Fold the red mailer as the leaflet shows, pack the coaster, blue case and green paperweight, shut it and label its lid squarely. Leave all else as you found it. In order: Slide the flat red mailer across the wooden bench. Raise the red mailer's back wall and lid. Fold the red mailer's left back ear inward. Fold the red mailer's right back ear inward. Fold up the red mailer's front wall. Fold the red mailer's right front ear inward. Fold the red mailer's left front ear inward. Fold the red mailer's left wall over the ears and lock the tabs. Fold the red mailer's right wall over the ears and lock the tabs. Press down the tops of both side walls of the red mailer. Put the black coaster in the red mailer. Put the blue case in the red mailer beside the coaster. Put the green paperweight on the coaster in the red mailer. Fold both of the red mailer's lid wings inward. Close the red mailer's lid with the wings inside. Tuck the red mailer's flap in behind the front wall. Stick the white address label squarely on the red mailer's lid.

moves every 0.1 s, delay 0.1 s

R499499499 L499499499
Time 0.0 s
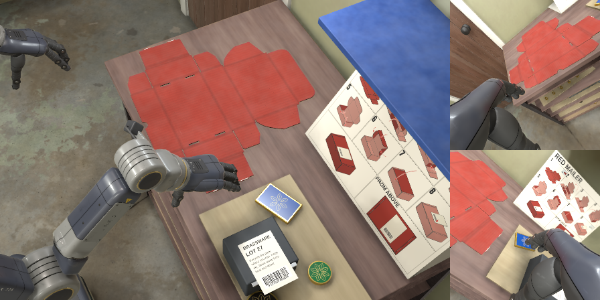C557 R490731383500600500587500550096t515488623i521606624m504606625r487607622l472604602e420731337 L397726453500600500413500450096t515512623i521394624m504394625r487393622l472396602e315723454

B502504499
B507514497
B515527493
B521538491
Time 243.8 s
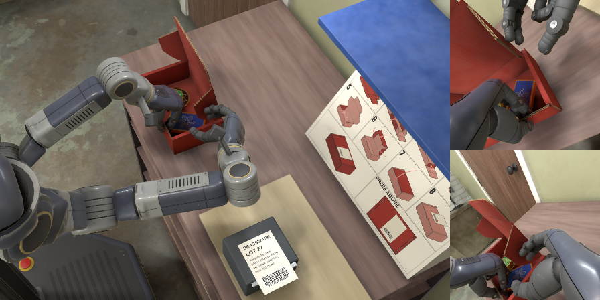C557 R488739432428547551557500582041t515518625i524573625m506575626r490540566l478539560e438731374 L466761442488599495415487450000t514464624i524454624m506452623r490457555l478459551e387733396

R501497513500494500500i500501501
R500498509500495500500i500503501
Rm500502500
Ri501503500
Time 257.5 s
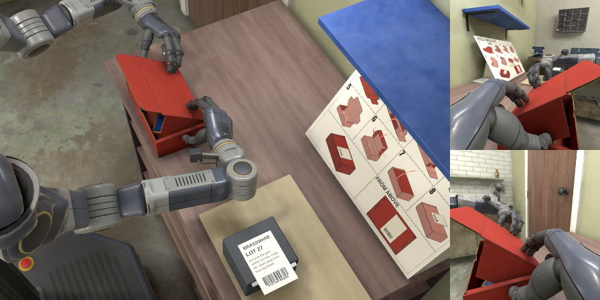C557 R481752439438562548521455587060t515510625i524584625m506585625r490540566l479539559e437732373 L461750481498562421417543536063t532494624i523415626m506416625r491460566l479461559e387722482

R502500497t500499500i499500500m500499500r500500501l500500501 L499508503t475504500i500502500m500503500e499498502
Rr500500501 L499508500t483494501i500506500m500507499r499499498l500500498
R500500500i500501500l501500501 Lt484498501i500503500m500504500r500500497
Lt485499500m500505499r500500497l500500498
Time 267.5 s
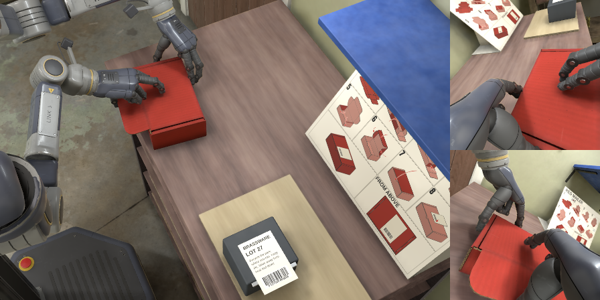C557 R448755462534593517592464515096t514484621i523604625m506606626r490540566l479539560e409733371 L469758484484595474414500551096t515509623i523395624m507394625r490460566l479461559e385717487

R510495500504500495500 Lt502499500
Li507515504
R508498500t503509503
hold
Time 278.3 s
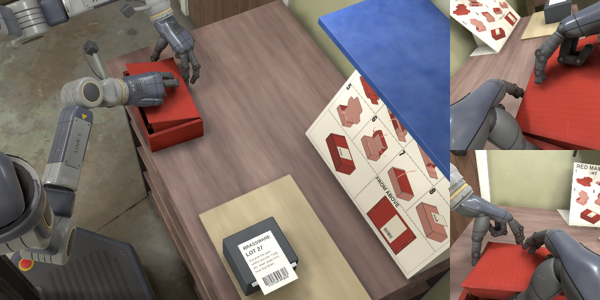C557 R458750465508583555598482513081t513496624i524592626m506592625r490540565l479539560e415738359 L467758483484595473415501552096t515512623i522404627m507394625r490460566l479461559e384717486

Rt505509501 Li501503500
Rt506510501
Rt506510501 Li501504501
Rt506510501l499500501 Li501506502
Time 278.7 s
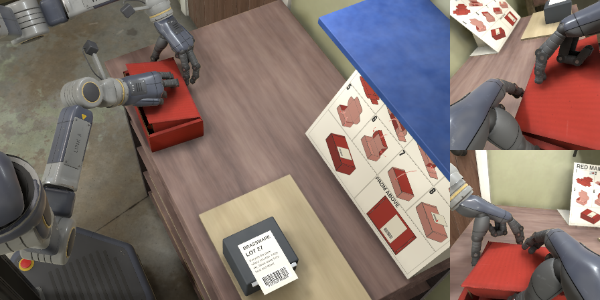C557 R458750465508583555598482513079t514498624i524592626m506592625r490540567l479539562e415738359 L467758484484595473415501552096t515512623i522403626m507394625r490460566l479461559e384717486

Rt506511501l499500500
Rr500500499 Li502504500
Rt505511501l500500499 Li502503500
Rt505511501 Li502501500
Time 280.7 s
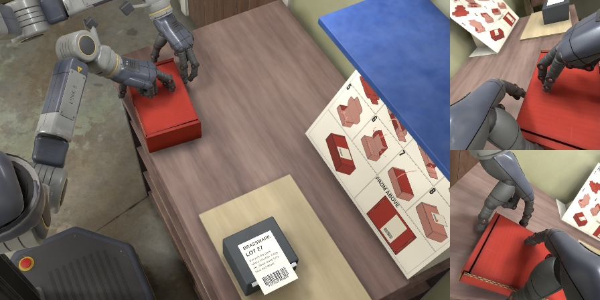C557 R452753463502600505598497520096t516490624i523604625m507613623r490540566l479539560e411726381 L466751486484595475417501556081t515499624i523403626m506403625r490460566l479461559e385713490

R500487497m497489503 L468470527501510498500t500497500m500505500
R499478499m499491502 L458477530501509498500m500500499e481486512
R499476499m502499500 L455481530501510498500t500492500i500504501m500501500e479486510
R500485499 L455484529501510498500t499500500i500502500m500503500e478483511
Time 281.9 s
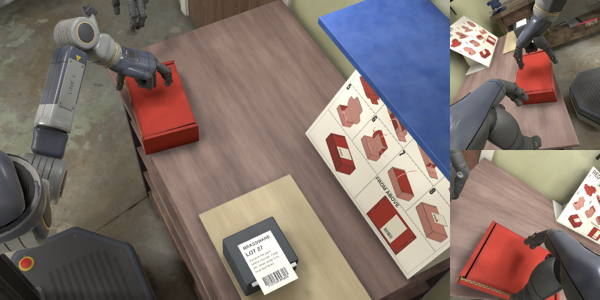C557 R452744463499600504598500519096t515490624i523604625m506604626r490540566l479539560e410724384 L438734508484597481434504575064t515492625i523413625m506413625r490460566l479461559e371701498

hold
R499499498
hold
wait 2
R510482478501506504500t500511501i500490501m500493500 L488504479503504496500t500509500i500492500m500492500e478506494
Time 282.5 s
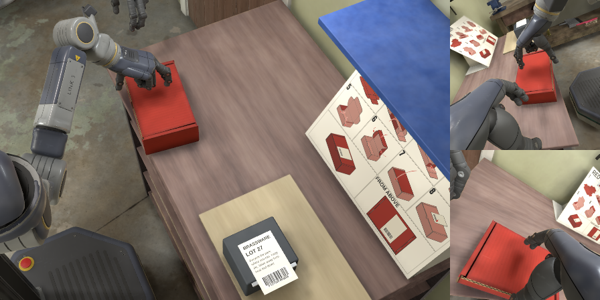C557 R452744463500600504598500519096t515490624i523604625m506604626r490540566l479539560e410724384 L438734508484597481434504575065t515493625i523413625m506413625r490460566l478461560e371701498

R522467456503513507500t500514501i500486501m500489500 L478509459506508492500t500516499i500483500m500483500e460517484
R530472444504515508500t500512500i500488500m500489500 L478509448506510490500t500517498i500484499m500483500e463526476
R535486439503515508500t500510500i500490500m500489500 L485508445506510490500e473528473
R538494439503515509500t500511500i500489500m500488500 L492508445506509490500i500498499e480526472
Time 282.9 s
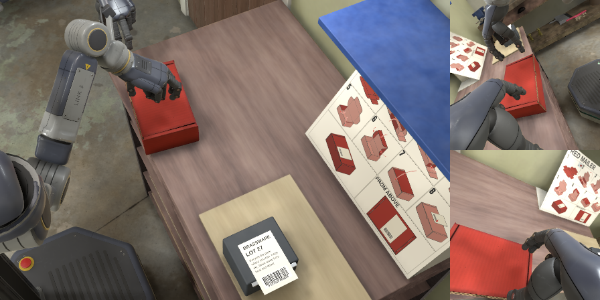C557 R463733441490599510599511499069t515505625i523588626m506591626r490540566l479539560e413727381 L431738488496600492446504584096t515511623i523396625m506395625r490460566l478461560e355711488

R539497441503515509500t500513500i500489500m500488500 L496507446505509491500e485524472
R537498442503515508500t500511500i500489500m500488500e507502499 L498507446505509491500e489523472
R536499443503515507500t500509500i500488500m500487500e498493510 L499510447506510490500e491522471
R534499445503515508500t500509500i500494500m500489500e495484521 L501517450506510490500e492522469
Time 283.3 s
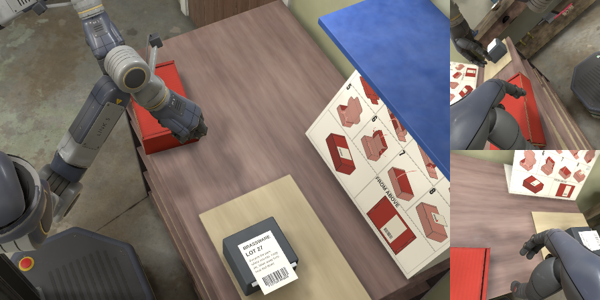C557 R480732416480596519594524477039t515520625i523573626m506574626r490540566l479539560e415728381 L430743465510599501459503591096t515512623i523398626m506394625r490460566l478461560e349721476

R533500446503515508500t500503500i500494500e500475530 L504524457505509490500e493520468
R533501447503515508500t500504500e508467536 L509535475505509490500e494515472
R533501448503515508500t500503499i500496499m500497499e520462537 L514542493505508491500
R532501450503515508500t500509498i500495499m500495498r500500498l500500498e533462532 L520530503503503495500
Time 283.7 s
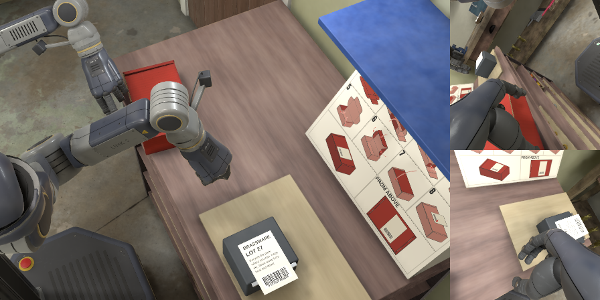C557 R494732393473591530583538459027t515525625i523567626m506567626r490540566l479539560e419714395 L435757454525597507472501596096t515512623i523398626m506394625r490460566l478461560e347728464

R530502451502515508500t500501500i501500500m500500499r500499500l500499500e544468521 L526511505501497499500
R530502452502515507500i500502500m500502500r500500501l500500501e552478508 L527502505500494500500
R529502453503515507500r500500501l500500501e554477503 L525500504500493499500
R528502454504514508500i500501500m500501501e556474498 L520500504501493499500
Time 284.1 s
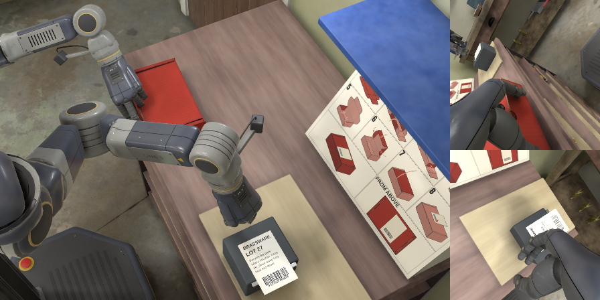C557 R507733373470586541566550444025t515527624i524567625m506567625r490540566l479539560e441702401 L446760456526596509465501594096t515512623i523398626m506394625r490460566l478461560e355730466

R527502456503514508500e555478489 L513497503500493501500t500490502i501502500m500505500
R525503457503515507500e551485481 L496480501495493507500t500482502i501509500m500512500
R524503458503515507500e548489476 L481462503490492513500t500484501m500512500
R523504460503514507500e544491472 L486455516487491516500t500489500i500505498m500512500
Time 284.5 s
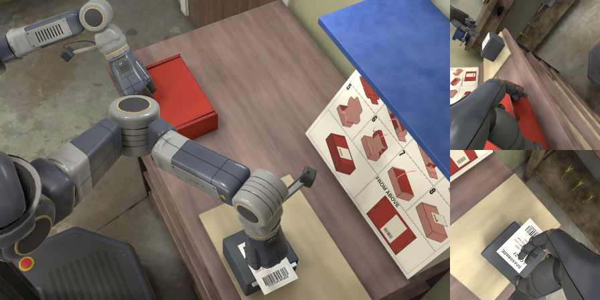C557 R519734355470580552545560434026t515527625i524567625m506568625r490540566l479539560e465694394 L446752458515599504455503589076t515497625i524407626m506404625r490460566l478461560e359728472

R522506463502512506500e538492471 L501456532487490516500t500488500i500507499m500512500
R518515471501507503500 L513467547487491516500t500487500i500511500m500512500
R512522481 L518481556487491516500t500494500i500512500m500512500
R505516491 L517490557488491515500t500497500i500511500m500510500
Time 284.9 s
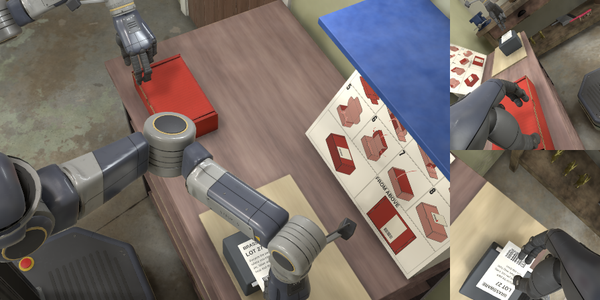C557 R527741342471577557534564431026t515527625i524567625m506568625r490540566l479539560e477694383 L449738476491598485441507581050t515484625i524418626m506419625r490460566l478461560e371714489

L515495553489492514500t500498500i500505500m500505500
L510497537493495509500i500504500m500503500
L504498516497498503500t500500499i500501500m500501500
Lt500490498i499507499m500506499r500500498l501500498
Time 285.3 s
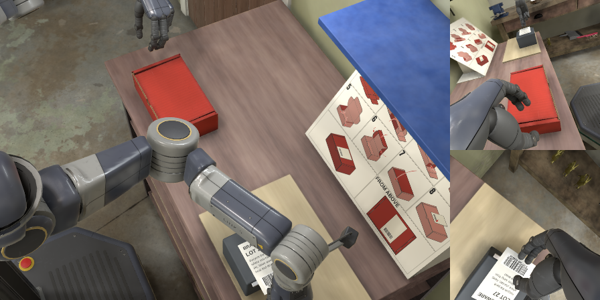C557 R528742342472577557534564431026t515527625i524567625m506568625r490540566l479539560e476694383 L453737492479594472434508575042t515482624i524425625m506425625r490460566l478461560e382705496

L499499498501500500500t499500500i500501500m500501500r500500499l501500500
Lt500493499i500503499m500503499r500500499l500500499
Lt500503501i500497501m500497501r500500501l500500501
hold
R500502498
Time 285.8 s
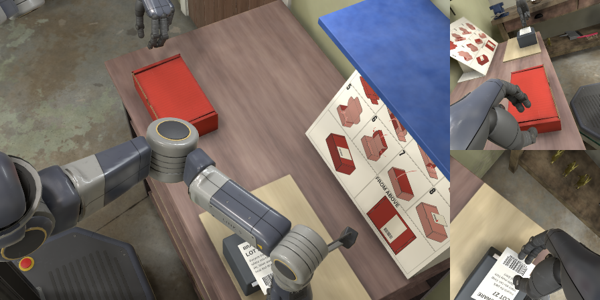C557 R528742342472577557534564431026t515527625i524567625m506568625r490540566l479539560e476694383 L453736492479594472434507575036t515478624i524427626m506427625r490460566l479461559e382705496

R501509495 L499500499
R502515494 Le500496502
R502517495
R501514497
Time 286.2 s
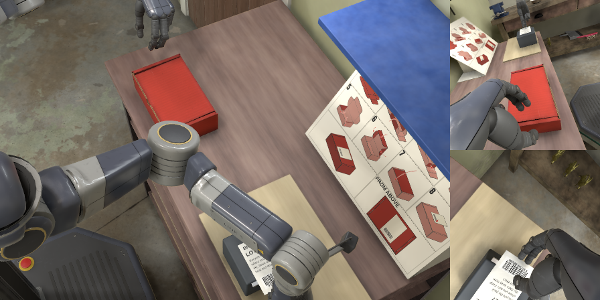C557 R529747340472577557534564431026t515527625i524567625m506568625r490540566l479539560e477697381 L453737492479594472434507575040t515480624i523425626m506425626r490460566l479461560e381704496

R498507502
R496502506
hold
R498499500
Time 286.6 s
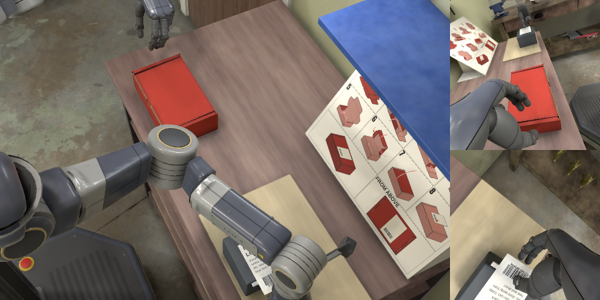C557 R528750342472577557535564431026t515527625i524567625m506568625r490540566l479539560e475698382 L453737492479594472434507575040t515480624i523425626m506425626r490460566l479461560e381704496

Rt500502500m500499500
Rt500506500i500495500m500495500
Rm500495500
Rt500505500i500495500m500494500
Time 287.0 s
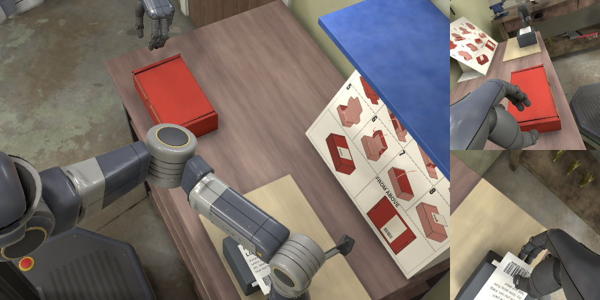C557 R528750341472577557534564431019t515530625i524565625m506565626r490540566l479539560e475698382 L453737492479594472434507575040t515480624i523425626m506425626r490460566l479461560e381704496

Rt500505500i500495500m500494500
Rt500505500i500495500m500494500
Rt500505500i500495500m500494500
Rt499500500i500495500m500494500
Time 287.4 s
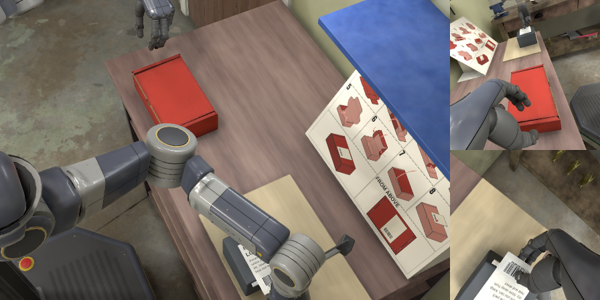C557 R528749341472577557534564431008t515535625i524559626m506557626r490540566l479539560e475698382 L453737492479594472434507575040t515480624i523425626m506425626r490460566l479461560e381704496

Ri500494499m500494499
Rt500507498i499497499m500498498
R499500501t501515495i498496498m499497497r500500498l500500498
Rt502521493i498495498m499495497r500500497l501500497
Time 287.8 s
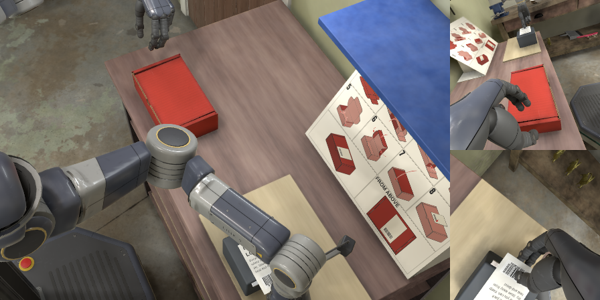C557 R528749341472577557534564431004t515535625i524556625m506554625r490540566l479539560e475698382 L453737492479594472434507575040t515480624i523425626m506425626r490460566l479461560e381704496

Ri499494498m499493497r500500497
R499497500r500500497l501501497
R498491501i499493497r500500497
R497483503t502515494m500493496r500500497l500500498
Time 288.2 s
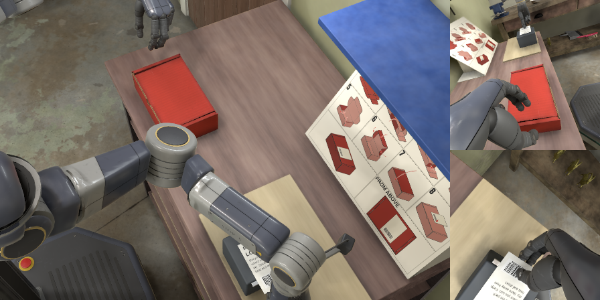C557 R528748342472577557534564431000t515540624i523554625m506553625r490540562l479540556e475697382 L453737492479594472434507575040t515480624i523425626m506425626r490460566l479461560e381704496

R496476506t502514494i499495498m500492496r500500497l500500498
R495471508l500500498e499486509
R494471511t501513495r500501497l500501498e498484511
R494471511e499480511
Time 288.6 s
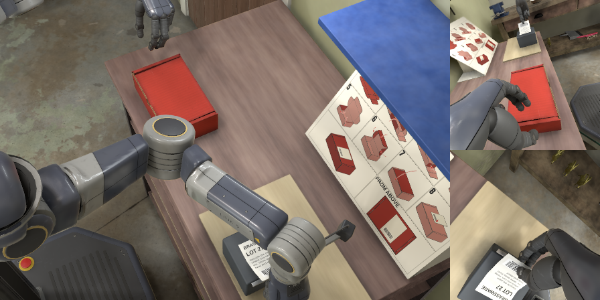C557 R526737345472577557534564431000t515542623i523553624m506552624r491540559l479540553e474692386 L453737492479594472434507575040t515480624i523425626m506425626r490460566l479461560e381704496

R494472510e499471513
R495480507r499501499l500501499e499474510
R497491502
hold
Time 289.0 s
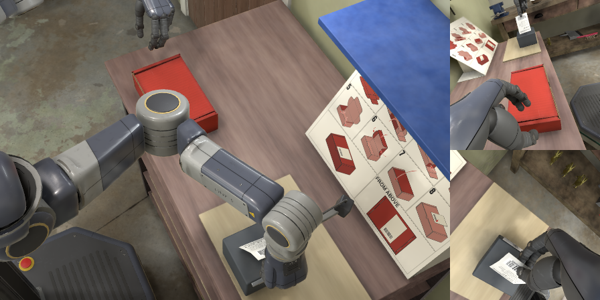C557 R524728349472577557535564431000t515542623i523553624m506552624r490541557l478541552e474683391 L453737492479594472434507575040t515480624i523425626m506425626r490460566l479461560e381704496

Rr500502499
hold
hold
R493498511500485500500e494491508 L511506493500499500500
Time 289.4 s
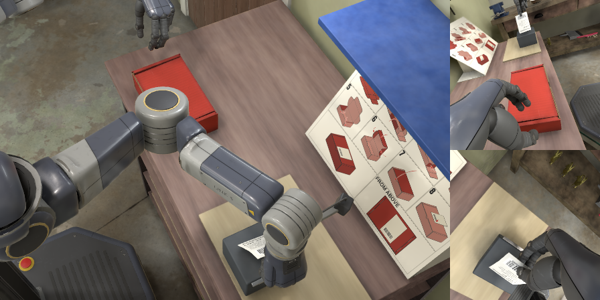C557 R524728349472577557534564431000t515542623i523553624m506552624r490543556l478542551e474683391 L453737492479594472434507575040t515480624i523425626m506425626r490460566l479461560e381704496

R486497524500469500500e486489515 L522512486
R484497529500463500500e482495516 L526515484
R483497529500463500500 L525514486500499500500
R482497529500464500500e477495517 L515508490
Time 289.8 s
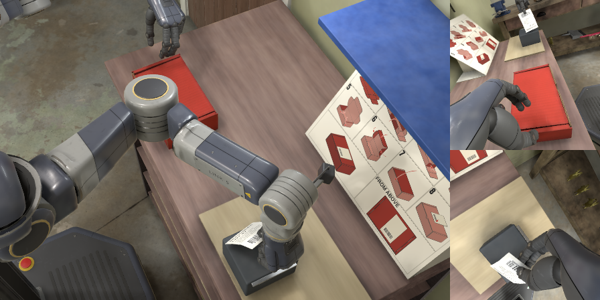C557 R518727359450577539561564453000t515542623i523553624m506552624r490543556l478542551e466681398 L462742487479594472433507574040t515480624i523425626m506425626r490460566l479461560e389706494

R482497529500464500500e476490517
R482497530501463500500e476493515 L499499499
R482497531501463501500
R483498531500464500500
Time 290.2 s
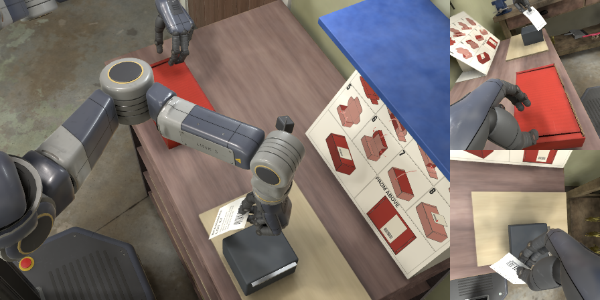C557 R509725371436577507577564493000t515542623i523553624m506552624r490543556l478542551e454678405 L465743485479594472433507574040t515480624i523425626m506425626r490460566l479461560e390706494

R482498530500464500500
R481498530500464500500e473502509
R481498530501464500500e473500508
R481499530501464500500e473503506
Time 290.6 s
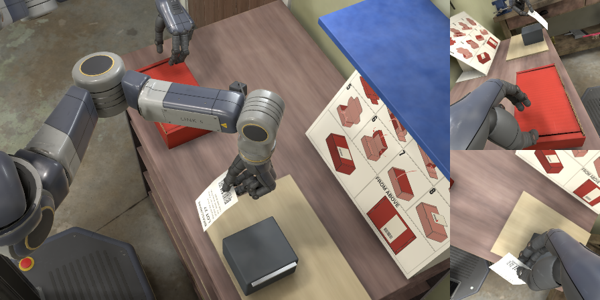C557 R502725384443577471569564534000t515542623i523553624m506552624r490543556l478542551e441680409 L465743485479594472433507574040t515480624i523425626m506425626r490460566l479461560e390706494

R481499530500464500500e472503505
R481499530500464500500e472501504
R481499529501464500500
R481499529500464500500
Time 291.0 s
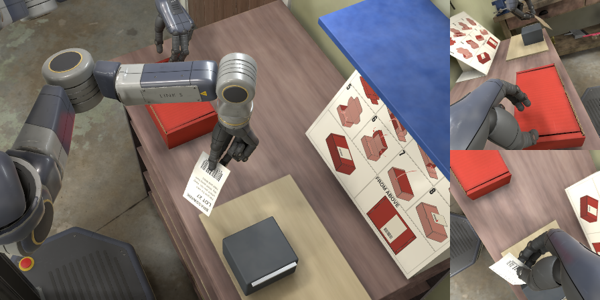C557 R494724397467577445540564566000t515542623i523553624m506552624r490543556l478542551e428681411 L465743485479594472433507574040t515480624i523425626m506425626r490460566l479461560e390706494

R481499529500464500500
R482500528501463501500e476502499
R482500527500464501500e479500499
R482500527500464500500e479501498
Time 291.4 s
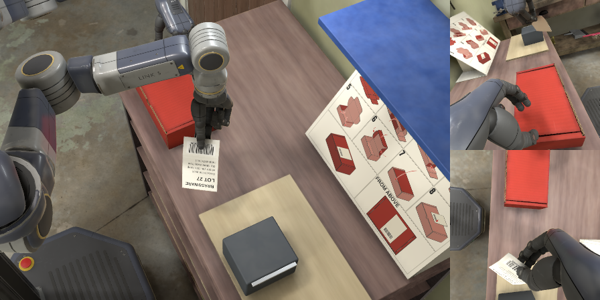C557 R488724410501577436498564577000t515542623i523553624m506552624r490543556l478542551e417682410 L465743485479594472433507574040t515480624i523425626m506425626r490460566l479461560e390706494

R482500527501464500500t500513495e481503497
R483500526501464500500e483502497
R484501525500464500500e485502497
R485501526500464500500
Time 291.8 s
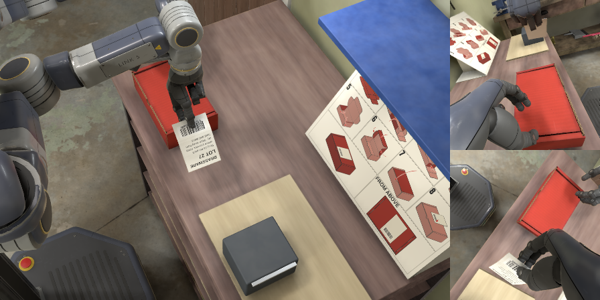C557 R481724423535577446458564564000t515542623i523553624m506552624r490543556l478542551e408684409 L465743485479594472433507574040t515480624i523425626m506425626r490460566l479461560e390706494

R485501526500464500500
R486501525501464500500
R487501525501463501500e493501498
R488501525500463500500e494498499
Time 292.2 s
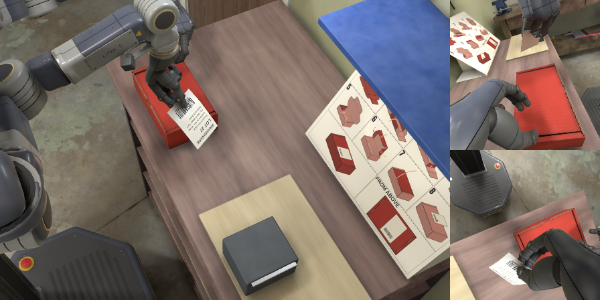C557 R476725436558577473430564532000t515542623i523553624m506552624r490543556l478542551e403685407 L465743485479594472433507574040t515480624i523425626m506425626r490460566l479461560e390706494

R489501525500464500500
R490502525500464500500
R490502525500463500500
R491502525501463500500e502500501
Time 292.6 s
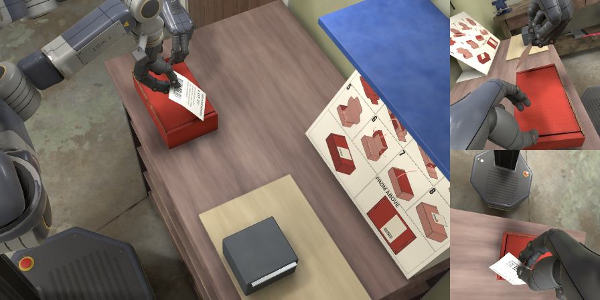C557 R471726449564577508424564490000t515542623i523553624m506552624r490543556l478542551e402686406 L465743485479594472433507574040t515480624i523425626m506425626r490460566l479461560e390706494

R493502524501466500500e503497502
R496501515500479500500
hold
hold
